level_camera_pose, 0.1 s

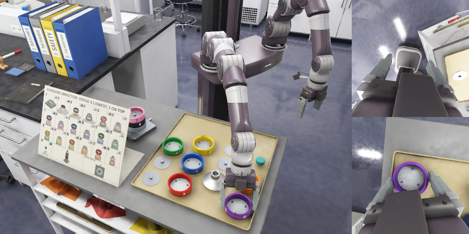R 178 846 583, -5 93 -37, -99 0 13, 92. L 538 770 989, 0 100 0, -87 0 -49, 94. Base. Camera 877, -2 62 78, 100 4 0
R544712396495593463401500513092 L635693497500600500413500451094 B500500500

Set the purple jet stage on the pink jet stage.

R544712396495593463401500513081
